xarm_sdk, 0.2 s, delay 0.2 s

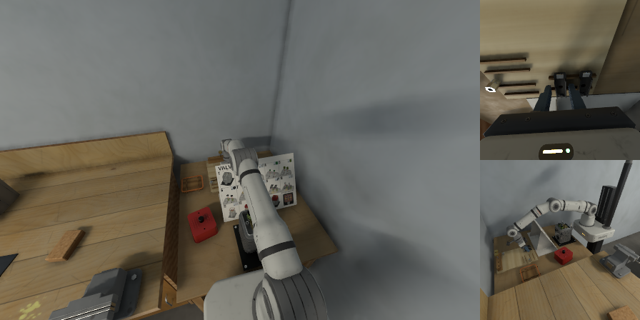R 709 35 36, -37 -2 -93, 7 -100 -1, 34. Base. Camera 7 132 785, 75 -16 -64, -21 -98 0
arm.set_servo_cartesian([708.8, 34.6, 36.2, -179.5, 21.8, 4.2])
arm.set_gripper_position(259)
base.move(0.0, 0.0, 0.0)

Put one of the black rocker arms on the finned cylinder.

arm.set_servo_cartesian([709.1, 34.5, 36.5, -179.5, 21.8, 4.2])
arm.set_gripper_position(0)
base.move(0.1, 0.0, 0.0)
